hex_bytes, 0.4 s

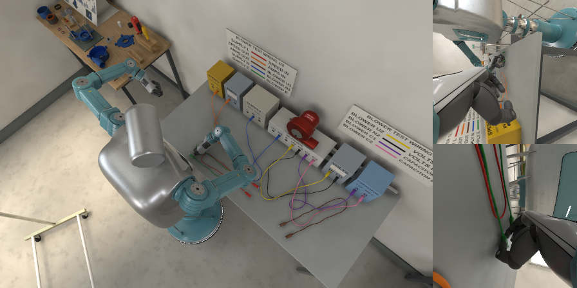R -251 1357 598, -51 77 39, -61 -1 -79, 2, tips 18 34 105, 18 59 107, 6 44 72. L -451 1219 918, 60 77 23, -36 0 93, 13, tips 17 -27 107, 17 -67 108, 7 -44 74. Base. Camera 1358, -10 91 41, 99 11 0

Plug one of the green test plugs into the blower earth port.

6C97E7648849805858FFF7FF7FC80C8037FB8088018017DE800800800800800800DCA800800800800800800800800800800800800
